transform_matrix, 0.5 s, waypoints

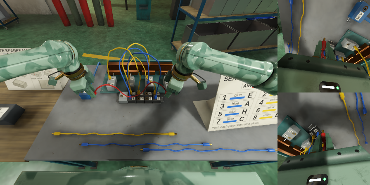R 431 -137 180, 6 13 -99, -91 41 0, 14. L 429 214 181, 3 -14 -99, 98 19 1, 14. Base. Head 0 52. Camera 123 0 573, 62 0 -78, 0 -100 0
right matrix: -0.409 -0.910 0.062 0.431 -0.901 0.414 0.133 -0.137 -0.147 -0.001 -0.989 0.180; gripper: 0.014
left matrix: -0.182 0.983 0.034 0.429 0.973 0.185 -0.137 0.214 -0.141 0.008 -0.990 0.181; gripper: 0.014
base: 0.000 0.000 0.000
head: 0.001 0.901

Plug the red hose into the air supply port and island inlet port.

right matrix: -0.458 -0.824 0.334 0.456 -0.665 0.567 0.487 -0.081 -0.590 0.001 -0.807 0.208; gripper: 0.000
left matrix: -0.215 0.963 0.164 0.452 0.787 0.270 -0.555 0.185 -0.578 0.010 -0.816 0.209; gripper: 0.000
head: 0.000 0.900
